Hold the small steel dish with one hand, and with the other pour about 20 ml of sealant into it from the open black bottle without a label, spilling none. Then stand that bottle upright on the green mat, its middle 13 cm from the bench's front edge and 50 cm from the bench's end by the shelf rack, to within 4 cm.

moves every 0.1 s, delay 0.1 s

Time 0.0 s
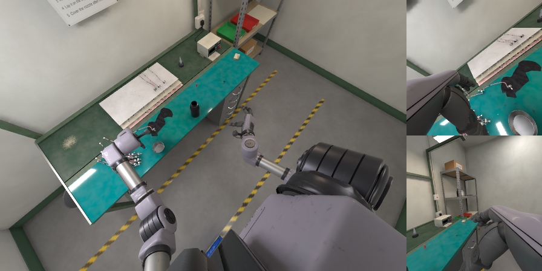C569 R545677347461565565561465571096t515488623i526605624m505606625r484606622l460602603e608637247 L408683315500600500574500432096t515512623i526395624m505394625r484394622l460398603e463635224

hold
B501496500
B502485500
B504471500
B506457500
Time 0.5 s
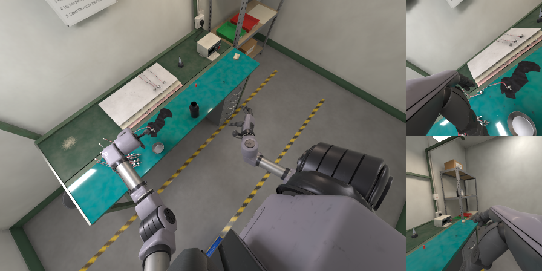C569 R549673344462565566563466570096t515488623i526605624m505606625r484606622l460602603e610634243 L411680314500600500573500431096t515512623i526395624m505394625r484394622l460398603e464632222

B508449501
B509443501
B509442501
B508445500
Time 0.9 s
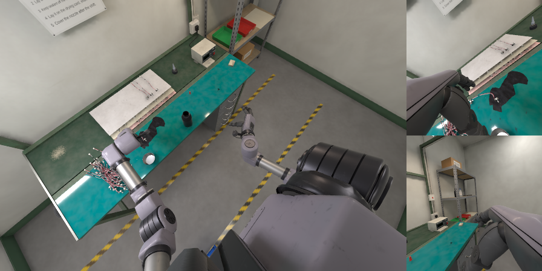C569 R547675349462565566562465571096t515488623i526605624m505606625r484606622l460602603e608635246 L410682318500600500573500432096t515512623i526395624m505394625r484394622l460398603e463633224

B507451500
B506461500
B504475501
B501489501
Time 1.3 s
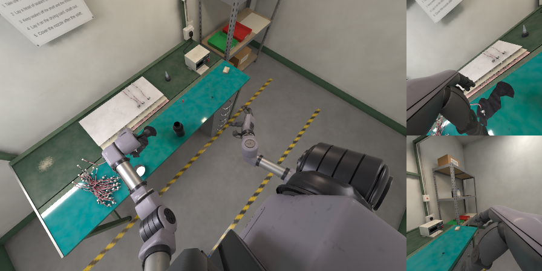C568 R549675348461565566561465571096t515488623i526605624m505606625r484606622l460602603e611636246 L412682317500600500573500432096t515512623i526395624m505394625r484394622l460398603e465634224

hold
hold
hold
hold
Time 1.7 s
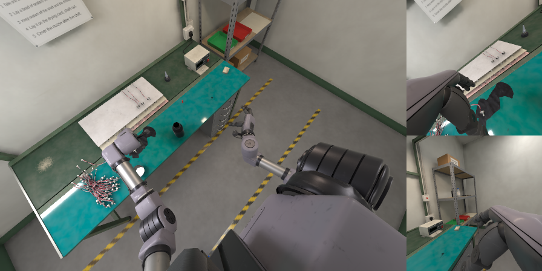C568 R545674349461565565561465571096t515488623i526605624m505606625r484606622l460602603e608635249 L408681317500600500574500432096t515512623i526395624m505394625r484394622l460398603e463633227

hold
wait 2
Lr500505501
Lr502528499l503515506
Lr505559477l510546501
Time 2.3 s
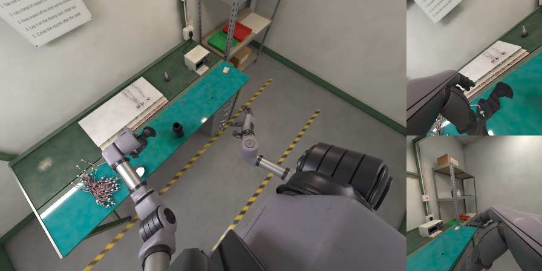C568 R545674349461565565561465571096t515488623i526605624m505606625r484606622l460602603e608635249 L409681317500600500574500432096t515512623i526395624m505394625r484395622l460398603e463633227

Lr504558452l513562476
Lr502533448l508545453
hold
Lr500501491
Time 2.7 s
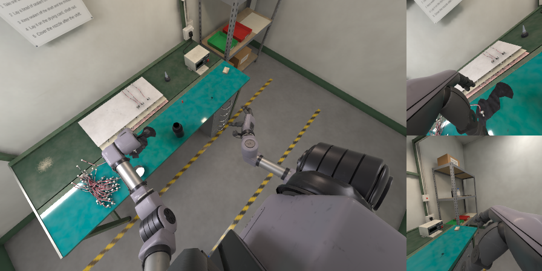C568 R545674349461565565561465571096t515488623i526605624m505606625r484606622l460602603e608635249 L409681317500600500574500432096t515512623i526395624m505394625r489460578l473462581e463633227

Lr500500497l500500495
Ll500499496
L498500499501499501500
L493501498502496502500
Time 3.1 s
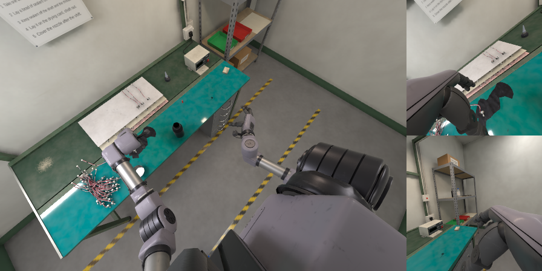C568 R545674349461565565561465571096t515488623i526605624m505606625r484606622l460602603e608635249 L409681317500600500574500432096t515512623i526395624m505394625r489460566l473463561e463633227

L488503496503493503500
L482503494506491504500
L477503492508489505500
L474503490510487507500
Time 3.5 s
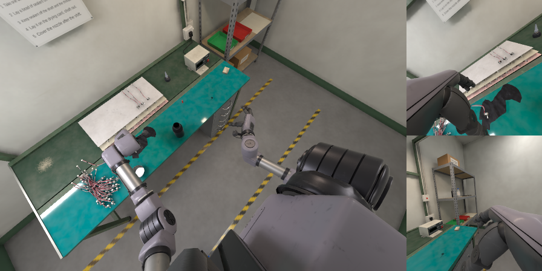C568 R545674349461565565561465571096t515488623i526605624m505606625r484606622l460602603e608635249 L403682316496600506580507440096t515512623i526395624m505394625r489460566l473462559e463634225

L470502489513486508500
L468500486515486509500
L467497485517486510500
L468495484519488511500
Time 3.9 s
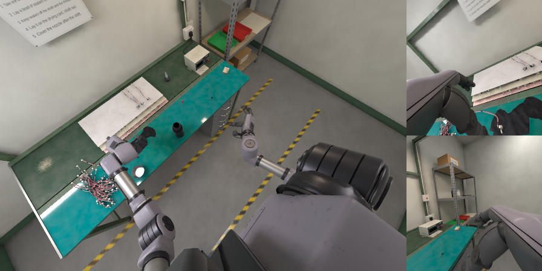C568 R545674349461565565561465571096t515488623i526605624m505606625r484606622l460602603e608635249 L390682311482596521588526460096t515512623i526395624m505394625r489460566l473462559e462637219

L470492483521491511500
L473489482524493511500
L478488482525497510500
L484485483525502510500
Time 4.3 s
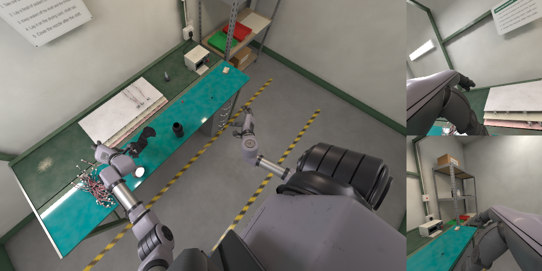C568 R545674349461565565561465571096t515488623i526605624m505606625r484606622l460602603e608635249 L376678305462580546586549486096t515512623i526395624m505394625r489460566l473462559e461641211

L489481485525507509500
L495476491524513508500
L499470496522519508500
L505466501518525507500e486499486
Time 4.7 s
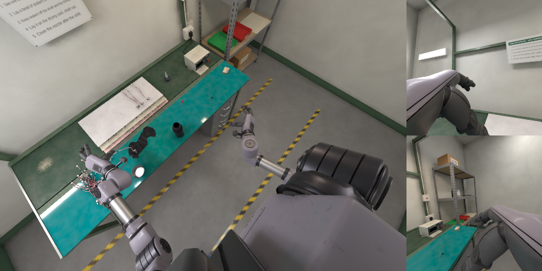C568 R546674349461565565561465571096t515488623i526605624m505606625r484606622l460602603e608635249 L370669300460552576578563498096t515512623i526395624m505394625r489460566l473462559e459645200

L509464504513529506500
L513470505506532503500
L515479500499532500500
L514490494493529497500
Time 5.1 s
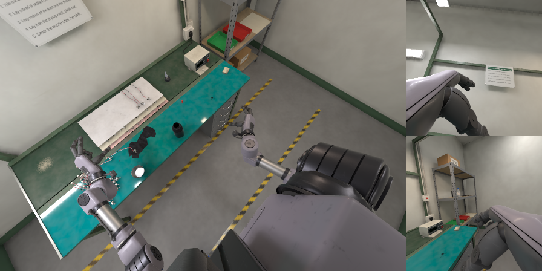C568 R546674349461565565561465571096t515488623i526605624m505606625r484606622l460602603e608635249 L376654302494533594568571479096t515512623i526395624m505394625r489460566l473462559e451643196

L513499488488527494500
L509504483484524491500
L505507478481518490500
L502509475478514490500
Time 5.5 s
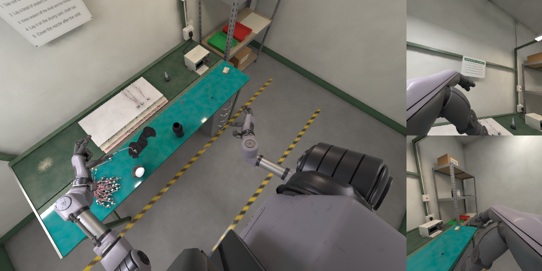C568 R545674349461565565561465571096t515488623i526605624m505606625r484606622l460602603e608635249 L383653297534547582558558443096t515512623i526395624m505394625r489460566l473462559e442639193

L499510474478511490500
L496509473479507490500
L495507475481504492500
L495506477483502493500
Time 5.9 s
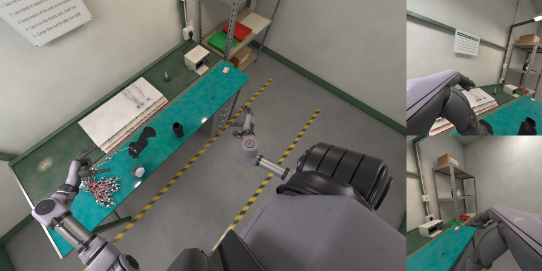C568 R545674349461565565561465571096t515488623i526605624m505606625r484606622l460602603e608635249 L384658284555562556553527419096t515512623i526395624m505394625r489460566l473462559e436636191

L495504481486501494500
L496503485489500496500
L497501490492500498500
L499500496496500499500
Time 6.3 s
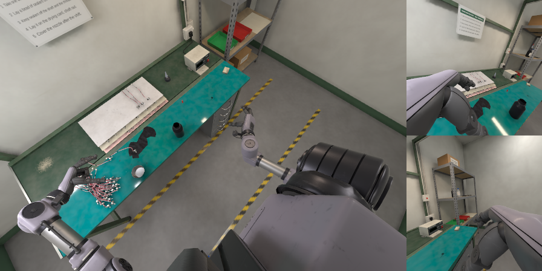C568 R545674349461565565561465571096t515488623i526605624m505606625r484606622l460602603e608635249 L382661275561567541553503415096t515512623i526395624m505394625r489460566l473462559e433634190

hold
L500500500
hold
L500500500
R500501501499500500500t500503501i500498501m500497500r500497500l500498501
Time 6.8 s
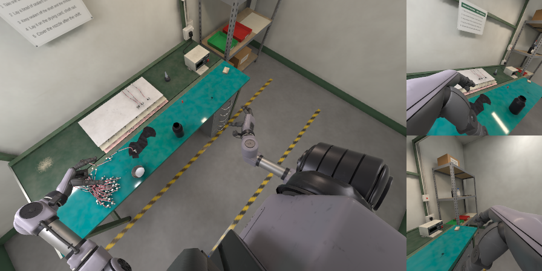C568 R545674349461565565561465571096t515488623i526605624m505606625r484606622l460602603e608635249 L381661273562568539553500415096t515512623i526395624m505394625r489460566l473462559e432634190

R499503502498499500500t500508502i500496501m500498500
R497506505496499500500t500501500i500499500m500499500r500499500l500499500
R495509507493498500500t500499500i500499500m500499500r500499500l500499500
R493513510490497500500i500501500
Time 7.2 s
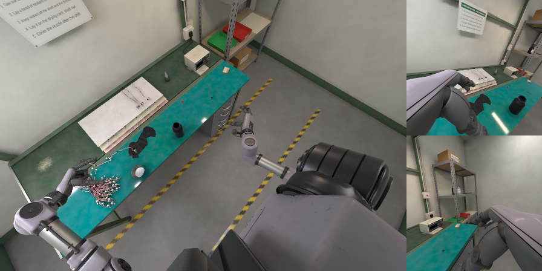C568 R545677351460568562560469573096t515492624i526603625m505604625r484604622l461600604e608635250 L382661273562568539553500415096t515512623i526395624m505394625r489460566l473462559e432634190

R491517513487496500500l500498501
R487518514486494500500
R483516512486492501500r500501500
R481516510486491502500
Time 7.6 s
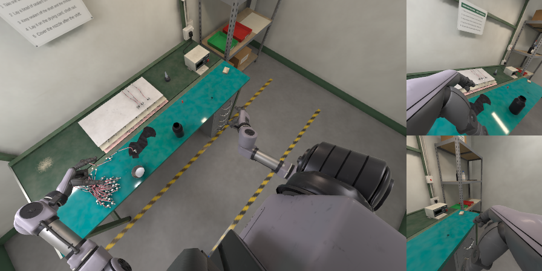C568 R540684356456578544554484582096t515490624i526603625m505604625r484603622l461598605e605638256 L382661273562568539553500415096t515512623i526395624m505394625r489460566l473462559e433634190

R478513509487490503500
R476510508488488504500
R474508506489487505500
R473505505490487505500
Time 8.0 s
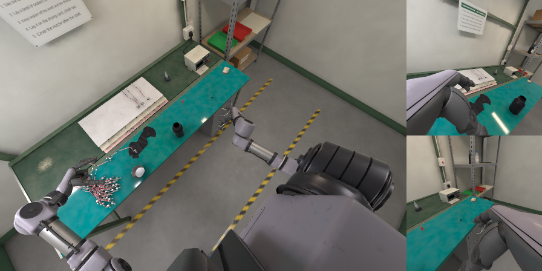C568 R529690358446581520540503592096t515490624i526603625m505604625r484604622l461598605e601640264 L382661274562568539553500415096t515512623i526395624m505394625r489460566l473462559e433634190

R472501504492487506500
R470498504493486507500
R470495502494486508500
R469492502496486509500
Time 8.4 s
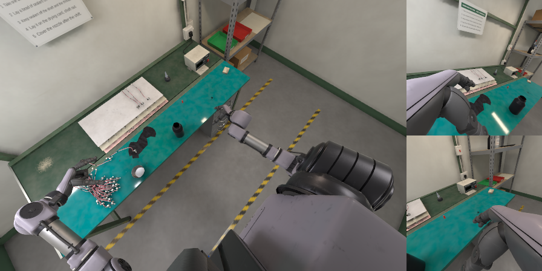C568 R516690359436577499519518597096t515490624i526603625m505604625r484604622l461598605e596642272 L382661273562568539553500415096t515512623i526395624m505394625r489460566l473462559e433634190

R470489502497486509500
R470487501498487510500
R470484501499487511500
R470481500500487511500
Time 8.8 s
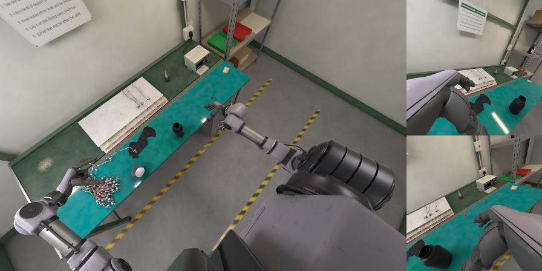C568 R502685359427566482496522597096t515490624i526603625m505604625r484604622l461598605e592642280 L382661274562568539553500415096t515512623i526395624m505394625r489460566l473462559e432634190

R471478500501487512500
R472476500502488512500
R473473501503489513500
R473471501503490513500
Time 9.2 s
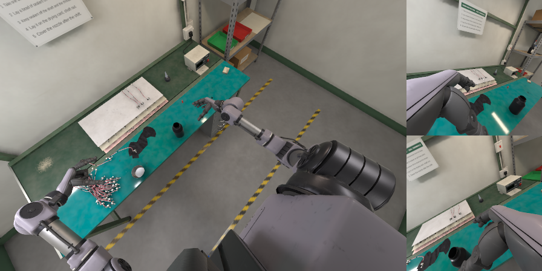C568 R488674359421553469474517595096t515490624i526603625m505604625r484604622l461598605e588641287 L382661273562568539553500415096t515512623i526395624m505394625r489460566l473462559e433634190

R475470500503490513500
R478472500504491513500
R483475500504494511500
R487480500502495508500
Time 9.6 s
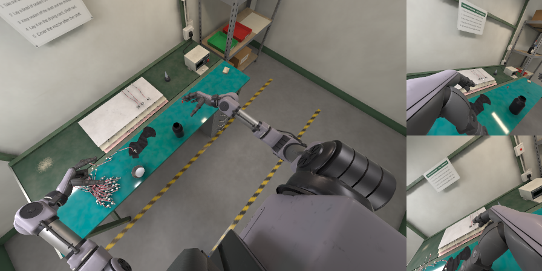C568 R478661358417539460459505591096t515490624i526603625m505604625r484604622l461598605e584640294 L382661274562568539553500415096t515512623i526395624m505394625r489460566l473462559e433634190

R491487500501497505500
R495493501501498503500
hold
hold
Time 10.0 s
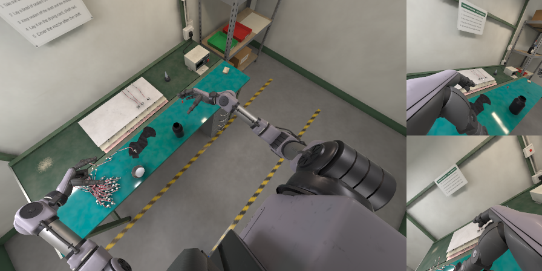C568 R474656358416534457454500589096t515490624i526603625m505604625r484604622l461598605e582639297 L382661273562568539553500415096t515512623i526395624m505394625r489460566l473462559e433634190

hold
R500502500 L500502500
R500506500e500507499 L500507500e500507500
R500512500e501513499 L500512500e500513500
R500517499e501518500 L500516500e500518500
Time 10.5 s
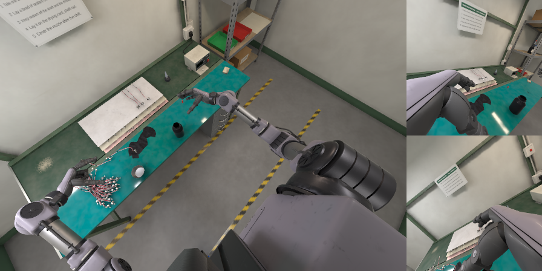C568 R474657358416534457454500589096t515490624i526603625m505604625r484604622l461598605e582640297 L381662274562568539553500415096t515512623i526395624m505394625r489460566l473462559e433635190

R500520500e500520499 L500520500e500520500
R500524500e499522499 L500525500e500521500
R500526500e499522499 L500527500e501521501
R500524500e499521499 L500523500e500521500
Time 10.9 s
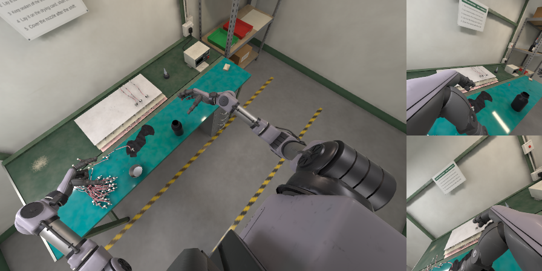C569 R475660360417534456453500588096t515490624i526603625m505604625r484604622l461598605e583642300 L383664274561568540554500416096t515512623i526395624m505394625r489460566l473462559e436636192

R500521500e500521500 L500520500e500521500
R500520500e500521500 L500520500e500521500
R500520500e500520500 L500520500e500520500
R500520500e500520500 L500520500e500520500
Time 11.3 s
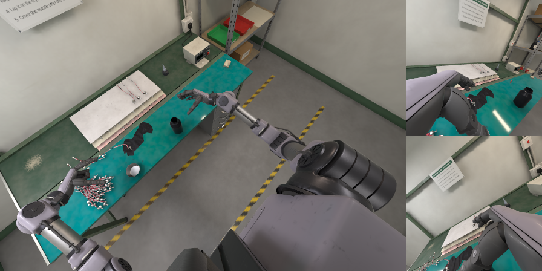C568 R479661357416534459456500590096t515490624i526603625m505604625r484604622l461598605e585643294 L384666274563568538552500414096t515512623i526395624m505394625r489460566l473462559e434637191

R500520500e500520500 L500520500e500520500
R500519500e501520500 L500519500e500520500
R500521501e500521500 L500521500e500521500
R500521500e500521500 L500521500e500521500
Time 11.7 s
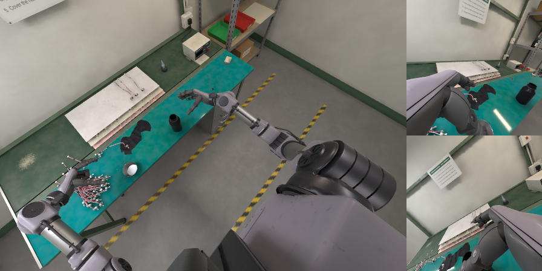C569 R476661357416534458455500589096t515490624i526603625m505604625r484604622l461598605e582643294 L382666273562568539553500415096t515512623i526395624m505394625r489460566l473462559e433637190

R500520500e501521500 L500520500e500521500
R500521500e501521500 L500521500e500521500
R500521500e500521500 L500521500e500520500
R500520500e500521500 L500520500e500520500
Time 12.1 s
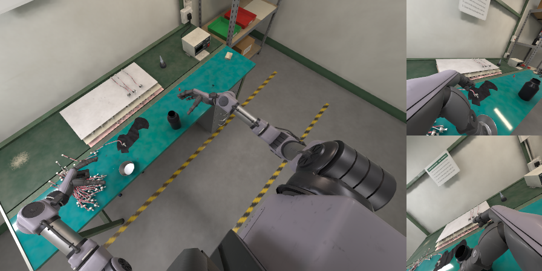C569 R475661355416534458456500590096t515490624i526603625m505604625r484604622l461598605e581642292 L381665272562568538552500415096t515512623i526395624m505394625r489460566l473462559e431637188

R500519500e501520500 L500519500e500520500
R500519500e501520500 L500519500e500520500
R500520500e500520500 L500520500e500520500
R500520500e500520500 L500520500e500520500
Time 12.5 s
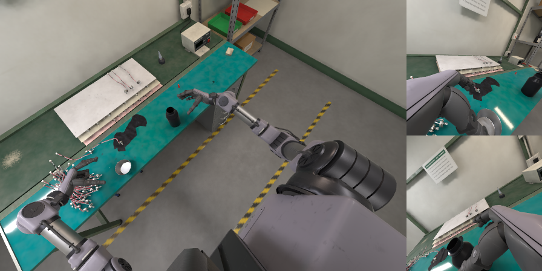C568 R476659356416534457454500589096t515490624i526603625m505604625r484604622l461598605e583641294 L383664271562568539553500415096t515512623i526395624m505394625r489460566l473462559e435635189

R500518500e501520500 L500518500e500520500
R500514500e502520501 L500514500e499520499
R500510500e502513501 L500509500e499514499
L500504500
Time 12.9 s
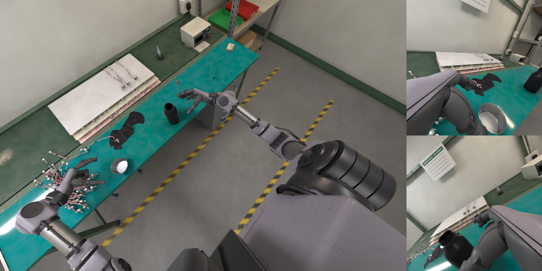C569 R475657354416534458455500589096t515490624i526603625m505604625r484604622l461598605e582640291 L382662270562568538552500415096t515512623i526395624m505394625r489460566l473462559e432635186

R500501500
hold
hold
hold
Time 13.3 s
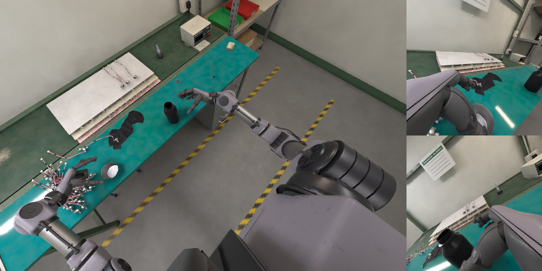C569 R475658355416534457454500589096t515490624i526603625m505604625r484604622l461598605e583641293 L383662270562568539553500415096t515512623i526395624m505394625r489460566l473462559e434636187

hold
R497501499 L499503499
R492502497 L499506498499500502500
R486505493 L497511497498500504500
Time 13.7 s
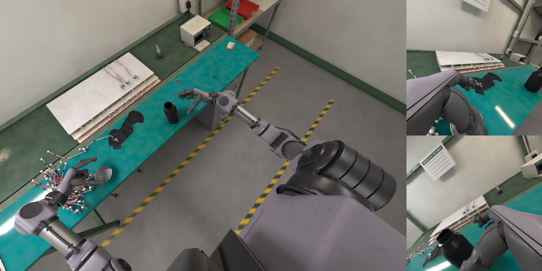C569 R475658355416534457454500589096t515490624i526603625m505604625r484604622l461598605e582641293 L383663270562568539553500415096t515512623i526395624m505394625r489460566l473462559e433636187

R481507490 L496516496497500505500
R477509489 L495518495496500505500
R475511488 L497519495496500506500
R477511489 L500518498497500505500
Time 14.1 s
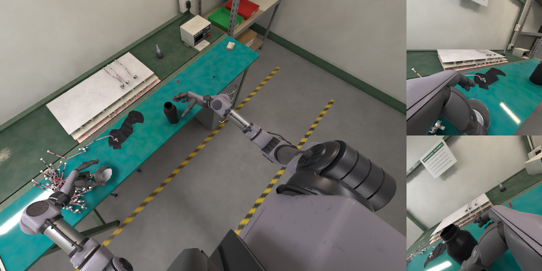C569 R467661351416534457454500589096t515490624i526603625m505604625r484604622l461598605e573646288 L381669268557574536553500415096t515512623i526395624m505394625r489460566l473462559e434636188

R481510490 L502516500498500503500
R484507492 L504513502
R487505494 L505510503
R492504496 L505506503
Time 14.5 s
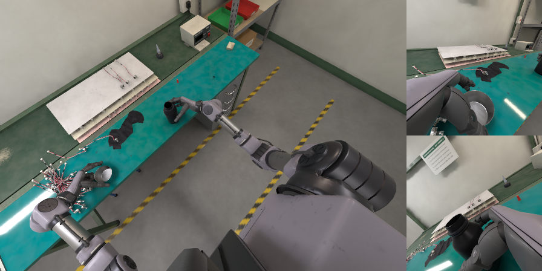C569 R458665346416534457454500589096t515490624i526603625m505604625r484604622l461598605e563649283 L381676268553578533553500415096t515512623i526395624m505394625r489460566l473462559e437637189

R497502498 L504505502
R499501499
L500500500
hold
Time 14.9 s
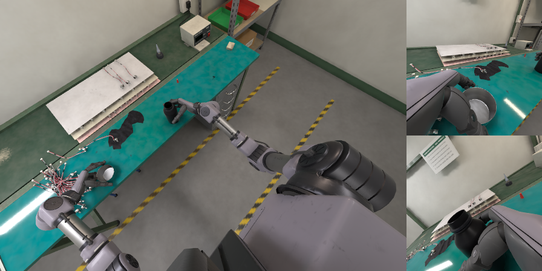C569 R456666345416534457454500589096t515490624i526603625m505604625r484604622l461598605e561649281 L383679269554578533553500415096t515512623i526395624m505394625r489460566l473462559e438638189

hold
Rt500504501i500499500m500498500r500499500l503486504 Lt500498501i500501501m500502500
Rt500507501i500496500m500495500r500495500l504483504 Lt500495501i500505501m500505500
Rt500510500i499493500m500492500r501492500l504483503 Lt500492501i499508501m500508500
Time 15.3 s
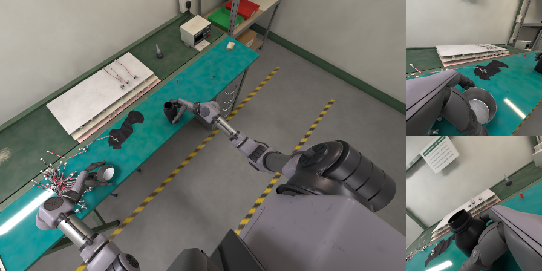C569 R456666345416534457454500589096t515491624i526603625m505603625r484604622l462595606e561649281 L383678269553578533553500415096t515512623i526395625m505394625r489460566l473462559e438638189

Rt500511500i499491500m500490500r501490500l502488501 Lt500491501i499509500m500510500
Rt500510500i499490500m500489500r501490500l500499501 Lt500490500i500501499m500511500
Rt500510500i499490500m500489500r501489500 Lt500490500i501492498m500511500
R500500500t500511500i499490500m500489500r501489500 Lt500489500m500511500
